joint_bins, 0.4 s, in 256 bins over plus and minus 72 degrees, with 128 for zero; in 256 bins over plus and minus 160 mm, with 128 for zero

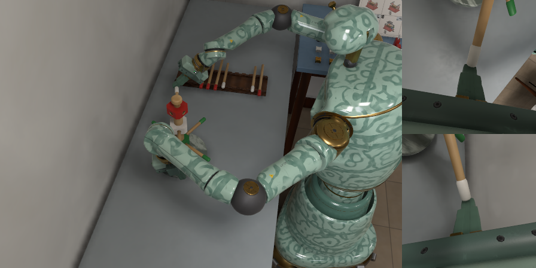R joints 113 2 -103 67 -121 51 -58, 702 99 182, 59 39 -71, 60 37 71, 0. L joints 117 71 -96 86 -121 130 -89, 485 449 181, -20 -16 -97, -83 -50 25, 0. Torso joints 196. Base. Camera 106 1034 1232, 30 -56 -77, -89 -45 -1

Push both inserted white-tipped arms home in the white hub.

129 125 128 129 125 129 133 0 127 126 129 128 129 127 131 0 128 128 128 128
